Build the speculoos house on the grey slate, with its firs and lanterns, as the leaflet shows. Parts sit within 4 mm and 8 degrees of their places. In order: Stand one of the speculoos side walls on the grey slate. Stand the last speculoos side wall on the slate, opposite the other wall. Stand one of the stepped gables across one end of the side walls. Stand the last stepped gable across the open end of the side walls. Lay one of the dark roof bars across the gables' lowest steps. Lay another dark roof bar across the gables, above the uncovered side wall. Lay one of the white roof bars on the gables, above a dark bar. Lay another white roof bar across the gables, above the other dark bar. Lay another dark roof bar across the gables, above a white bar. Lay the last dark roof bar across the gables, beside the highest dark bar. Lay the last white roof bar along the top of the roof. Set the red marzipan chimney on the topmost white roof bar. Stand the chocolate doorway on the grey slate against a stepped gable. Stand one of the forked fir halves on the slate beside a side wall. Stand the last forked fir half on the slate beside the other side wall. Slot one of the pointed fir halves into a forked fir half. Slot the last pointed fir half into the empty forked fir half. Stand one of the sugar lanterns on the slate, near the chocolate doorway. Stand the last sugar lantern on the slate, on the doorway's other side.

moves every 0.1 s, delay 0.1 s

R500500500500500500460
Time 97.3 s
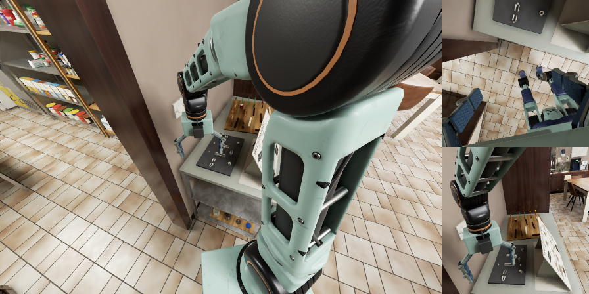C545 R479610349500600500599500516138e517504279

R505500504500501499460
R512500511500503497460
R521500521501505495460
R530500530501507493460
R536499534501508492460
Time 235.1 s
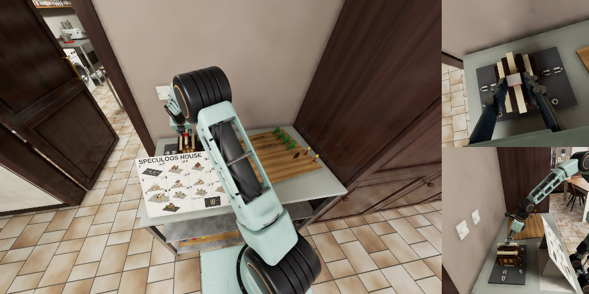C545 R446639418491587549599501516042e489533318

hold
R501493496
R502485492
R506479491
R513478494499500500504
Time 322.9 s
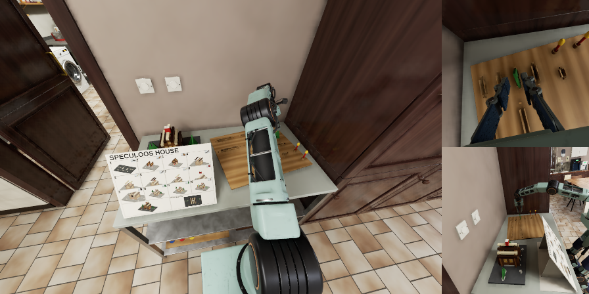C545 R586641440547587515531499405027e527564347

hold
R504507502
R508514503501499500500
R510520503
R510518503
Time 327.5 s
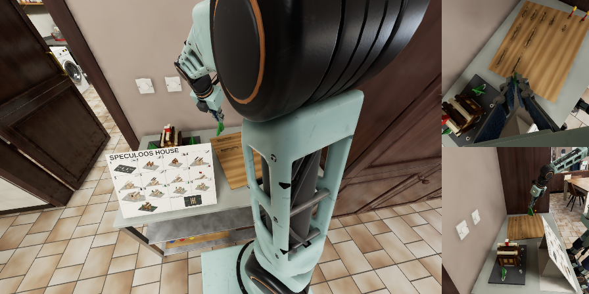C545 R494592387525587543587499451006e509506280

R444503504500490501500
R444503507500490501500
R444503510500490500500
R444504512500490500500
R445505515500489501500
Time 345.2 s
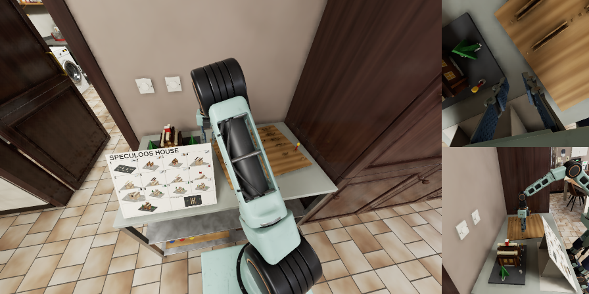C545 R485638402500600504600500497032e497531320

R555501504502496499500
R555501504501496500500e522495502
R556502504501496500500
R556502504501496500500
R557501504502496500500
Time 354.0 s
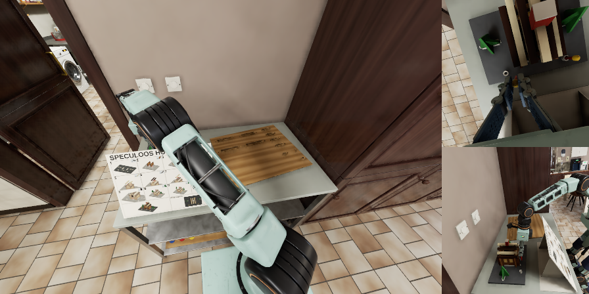C545 R409637390498599516598499518012e467550314

R488520501
R496512501
R499505500
hold
hold
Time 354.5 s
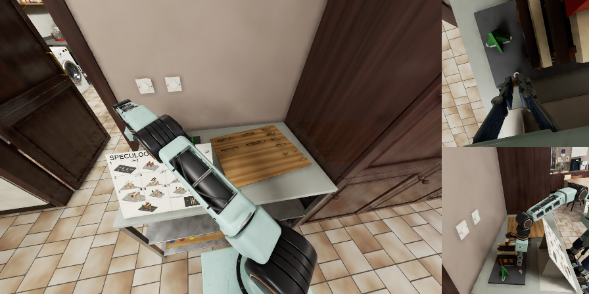C545 R402646390497599516598500518012e463560316

hold
R501506501500501500500
R501513502499501500500
R500515501
R500512500
R500508500
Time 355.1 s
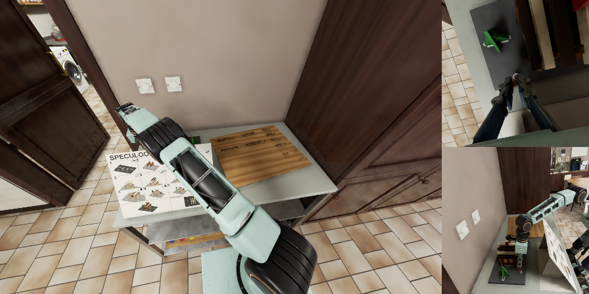C545 R402651390497599515598500517012e463562317

R500508500
R500505500
hold
hold
R500500500500500500514
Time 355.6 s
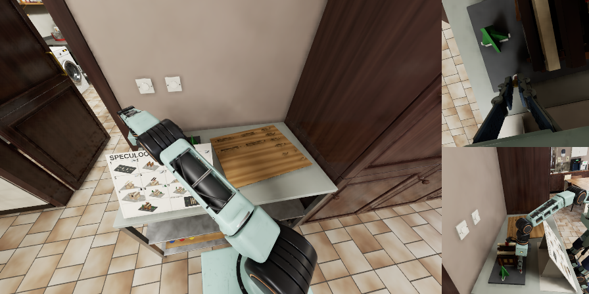C545 R402654390497599515598500517012e463563317

hold
hold
hold
R500498500
R501489498
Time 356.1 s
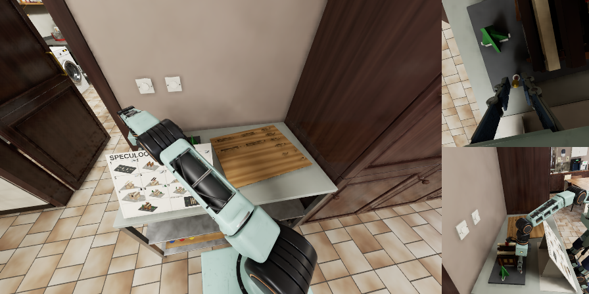C545 R402654390497599515598500517026e463563317

R501478497
R503464497
R505454498499500500540
R513451496499500500540
R521453494499500499540
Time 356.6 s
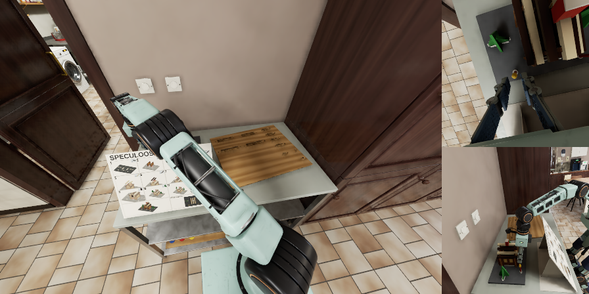C545 R404636389496599515598501518029e465555315

R530462491498500499540
R535471490498500499540
R531483491498500499540
R521492494498500499540
R511498497498500499540
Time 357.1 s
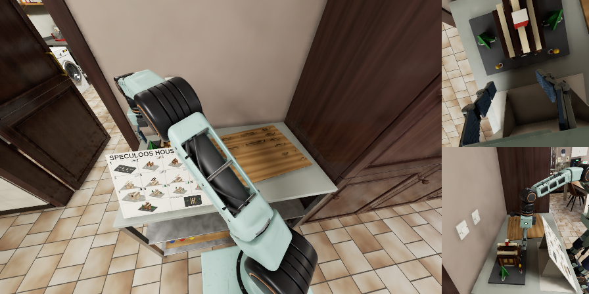C545 R419620385497599513598501518096e475536309

R503499499499500499535
R500500500
hold
hold
hold
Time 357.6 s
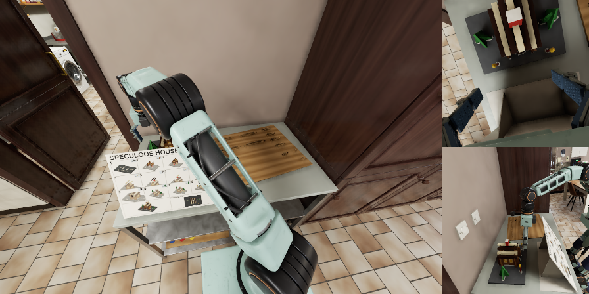C545 R421620384498599512598500518138e477534309

hold
hold
hold
hold
hold
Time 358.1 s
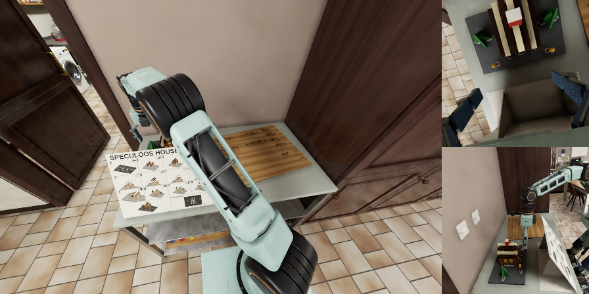C545 R421620384498599512598500518138e477534309

hold
hold
hold
hold
hold
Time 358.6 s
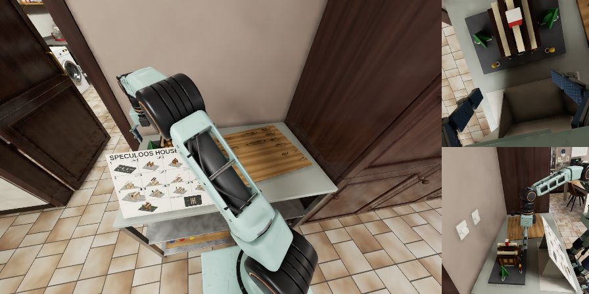C545 R421620384498599512598500518138e477534309

done
